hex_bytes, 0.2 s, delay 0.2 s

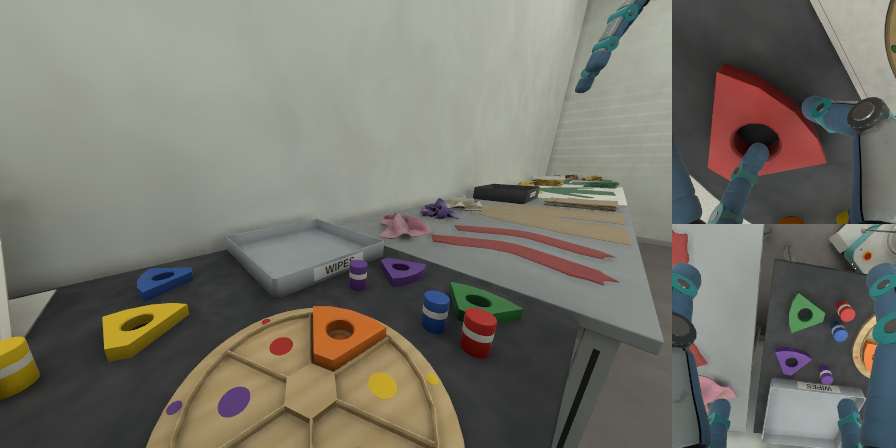R 360 -107 290, 0 100 0, -100 0 -7, 126, tips 0 -73 123, 72 0 123, 0 72 123, -72 0 123. L -505 207 97, 0 100 1, -77 -1 64, 37, tips 0 26 123, 96 0 108, 0 -25 123, -91 0 113. Base. Camera 242, 0 27 96, 100 0 0

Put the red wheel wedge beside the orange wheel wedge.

8008008008008008000008008008008008008008008008008008008007FA802836800800800B40800800800800800800800800800800800800800800800
